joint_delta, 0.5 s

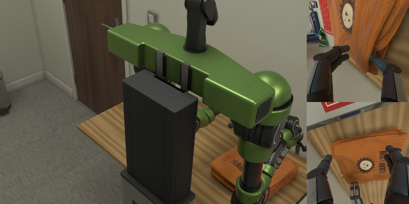R joints -11 2 117 -13 -81 -161, 516 -158 972, 0 1 -100, -99 17 0, 126, tips 0 -72 145, 12 71 147, -12 71 147. L joints -4 21 73 8 -94 -88, 590 66 887, -4 -74 -67, 4 67 -74, 38, tips 0 28 146, 12 -27 146, -12 -28 146. Torso joints 695. Base. Camera -716 -625 2109, 56 60 -58, 73 -68 0

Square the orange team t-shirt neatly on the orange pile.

R500500500500500500499t500501500i500499500m500499500 L503500509500490498483t500490500i500509500m500508500 B500500500
